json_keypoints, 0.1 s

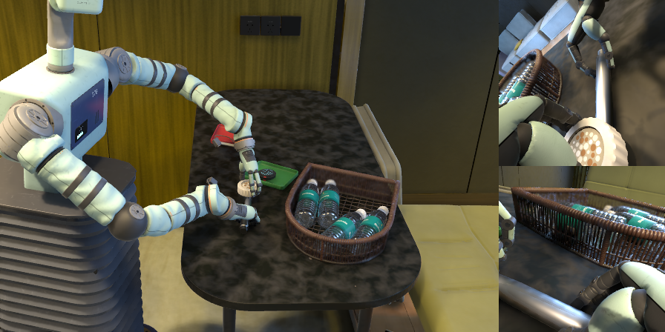R 492 148 18, -11 57 -82, 98 19 0, 19, tips 13 22 105, 16 53 105, 4 54 105. L 465 292 47, -1 0 -100, -68 73 1, 66, tips 13 -1 106, 19 -81 107, 4 -78 105. Base. Camera 837 -1365 1041, -19 86 -48, 97 23 3
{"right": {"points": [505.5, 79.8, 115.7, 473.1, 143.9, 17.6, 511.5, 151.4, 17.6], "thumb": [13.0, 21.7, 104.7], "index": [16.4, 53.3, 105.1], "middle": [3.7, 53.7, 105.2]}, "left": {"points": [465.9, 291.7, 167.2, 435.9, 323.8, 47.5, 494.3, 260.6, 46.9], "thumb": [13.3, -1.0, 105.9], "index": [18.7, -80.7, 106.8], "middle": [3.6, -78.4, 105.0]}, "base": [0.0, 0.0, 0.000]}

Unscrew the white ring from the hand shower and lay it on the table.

{"right": {"points": [505.8, 79.4, 115.3, 480.8, 144.6, 17.0, 504.6, 149.3, 17.1], "thumb": [14.5, 43.8, 97.7], "index": [16.8, 36.9, 99.1], "middle": [3.9, 48.5, 103.1]}, "left": {"points": [466.4, 292.6, 166.6, 432.6, 305.8, 46.8, 498.6, 279.4, 46.4], "thumb": [12.9, -21.7, 106.8], "index": [17.5, -68.4, 108.6], "middle": [3.5, -68.6, 104.4]}, "base": [0.0, 0.1, 0.000]}
